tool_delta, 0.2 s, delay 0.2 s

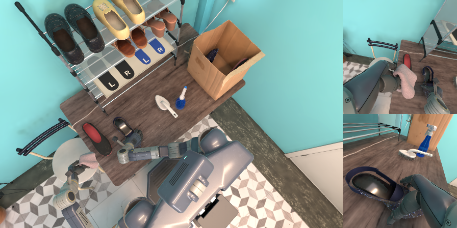R -200 1433 288, -30 90 30, 72 0 69, 96, tips 15 -12 123, 21 106 124, 4 106 125, -13 107 121, -28 104 102. L -380 1167 80, 54 72 45, 83 -34 -45, 0, tips 23 -65 113, 22 -83 127, 5 -39 120, -12 -65 122, -27 -67 110. Base. Camera 1467, 5 95 30, 100 -5 0

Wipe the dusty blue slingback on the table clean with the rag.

R500500502500500500499t500508502i500496501m500496500r500495500l500497502 L500500500500500500500t498489491i498513499m500504497r500500500l500500500 B500500500
